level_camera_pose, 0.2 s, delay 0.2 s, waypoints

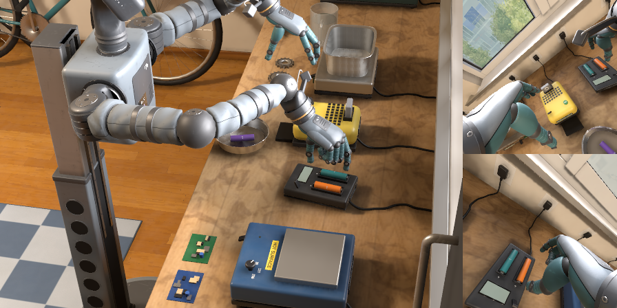R 177 1121 1440, 0 100 0, 92 0 -39, 48, tips 16 5 125, 15 92 126, 6 43 74, -10 40 66, -22 39 60. L 107 997 1721, 0 100 0, -97 0 23, 96, tips 15 12 123, 21 -106 124, 4 -106 125, -13 -107 122, -28 -104 102. Camera 2102, -3 60 80, 100 5 0
R544780610500600500592500461048t500500500i500500500m500500500r500500500l500500500 L527749680500600500403500523096t500500500i500500500m500500500r500500500l500500500

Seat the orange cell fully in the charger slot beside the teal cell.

R531765610500600500592500461050t500498500l500500501
